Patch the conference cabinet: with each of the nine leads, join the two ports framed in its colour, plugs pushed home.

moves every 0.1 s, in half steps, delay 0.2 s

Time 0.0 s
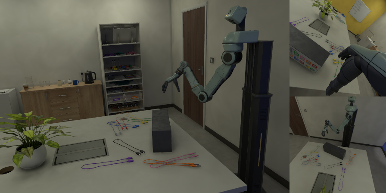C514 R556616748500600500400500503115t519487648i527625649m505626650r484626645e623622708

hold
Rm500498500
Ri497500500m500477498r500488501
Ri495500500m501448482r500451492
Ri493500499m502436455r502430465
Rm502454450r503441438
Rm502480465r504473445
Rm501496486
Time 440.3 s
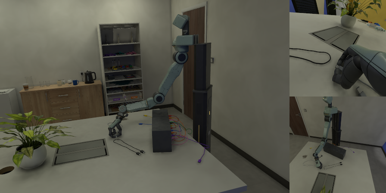C514 R426701694516593467411499454003t523540628i524569631m508554578r486551570e525627736

Rt500499500i500501500
hold
Rt501499500i500502500
Rt500498500
Rt500494500i499506500
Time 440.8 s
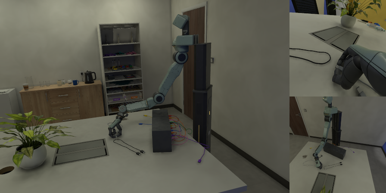C514 R426701694516593467411499454005t523538628i524571631m508554578r486551570e525627736

Rt500491502i499510500m500499506r500499505
Rt500494501m500500507r500499506
Rt499496500i499506499m500500507r501498507
Rm500499506r501499505
Ri500501500m500499505r500499504
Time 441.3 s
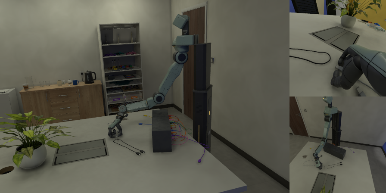C514 R426701694516593467411499454018t523530628i523581630m508553585r487549577e524627736

R500496500
R500484500i500499501r500500501
R498472507t500501501i500499500
R494466516t500502501
R488470531t500502500
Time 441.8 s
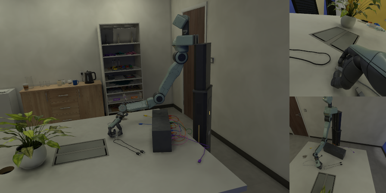C514 R426698695516593467411499454018t522529628i523581631m508552589r487548580e525628736

R480482546
R477490551
R483496541
R489498526
R494498514
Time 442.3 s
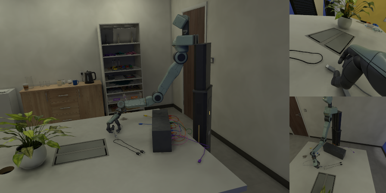C514 R421693706516593467411499454016t522532629i523581630m508552589r487548580e522625740

R498500507
hold
hold
hold
R504502493500498500500
R508504483500496500500
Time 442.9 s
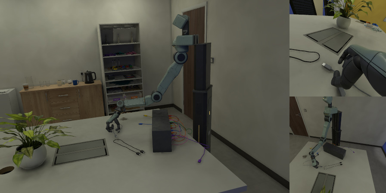C514 R421693708516593467411499454016t522532629i523581630m508552589r487548580e520625741

R511508474500490500500
R512512471500486500500
R511522474500488500500
R506530479500492500500
R503528489
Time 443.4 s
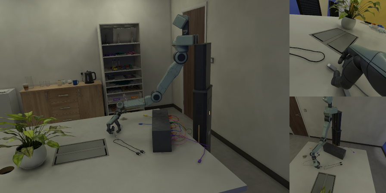C514 R423697701519593469415499447016t522532629i523581630m508552589r487548580e519624739

R501520498
R502510499
hold
R500500500
hold
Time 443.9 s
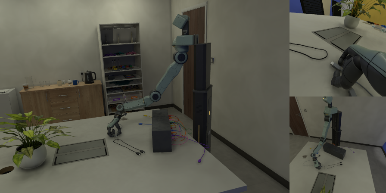C514 R424701700520593469416499445016t522532628i523581630m508552589r487548580e517623739

hold
R501502502
hold
R500502500
Ri500498500
Rt500504500i500495500
hold
Ri501495500
Rt500502500i501495500
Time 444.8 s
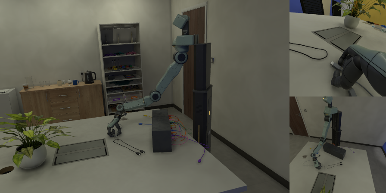C514 R424701700520593469416500445013t522533628i523578631m508552589r487548580e517622739

R500502500t500502500i501495500
Rt499502501i500495500
R500502500t499503501i500495500
Rt499503501i500495500
Rt500500499i500499499
